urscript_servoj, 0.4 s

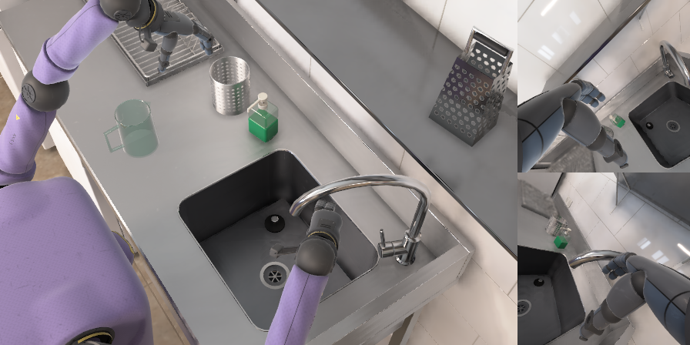R joints 121 55 -91 88 108 -58 -5, 588 -263 1210, 20 16 -97, 74 62 25, 83, tips 17 -11 104, 26 92 107, 7 92 107. L joints 156 -2 -109 25 117 -103 26, 498 101 1474, 0 0 -100, -100 0 0, 83, tips 17 11 104, 26 -92 107, 7 -92 107. Torso joints 320. Camera 124 -771 2372, 31 50 -81, 84 -55 -2
servoj([2.1187, 0.9620, -1.5884, 1.5322, 1.8859, -1.0095, -0.0931]) # right
rq_move(0) # right
set_thumb([0.017, -0.011, 0.104]) # right
set_index([0.026, 0.092, 0.107]) # right
set_middle([0.007, 0.092, 0.107]) # right
servoj([2.7282, -0.0296, -1.8970, 0.4386, 2.0375, -1.7895, 0.4544]) # left
rq_move(0) # left
set_thumb([0.017, 0.011, 0.104]) # left
set_index([0.026, -0.092, 0.107]) # left
set_middle([0.007, -0.092, 0.107]) # left
set_torso([0.320])

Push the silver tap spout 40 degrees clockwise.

servoj([2.1222, 0.9614, -1.5862, 1.5328, 1.8859, -1.0138, -0.0899]) # right
